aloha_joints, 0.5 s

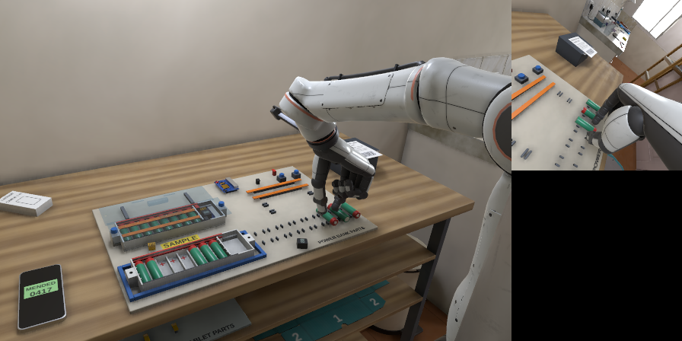R joints -15 -4 112 -61 87 74, 520 3 876, -2 6 -100, 29 -95 -6, 6, tips 22 47 177, 22 87 179, 8 62 106, -14 57 93, -30 55 84. Torso joints 294. Base. Camera -213 385 1360, 86 -23 -45, -24 -97 4
[-0.263, -0.061, 1.959, -1.057, 1.521, 1.288, 0.05, 0.022, 0.047, 0.177, 0.022, 0.087, 0.179, 0.008, 0.062, 0.106, -0.014, 0.057, 0.093, -0.030, 0.055, 0.084, 0.294, 0.000, 0.000, 0.000]

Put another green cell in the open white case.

[-0.256, -0.044, 1.956, -1.064, 1.525, 1.308, 0.05, 0.021, 0.047, 0.177, 0.022, 0.087, 0.179, 0.009, 0.062, 0.105, -0.014, 0.057, 0.093, -0.030, 0.055, 0.084, 0.294, 0.000, 0.000, 0.000]
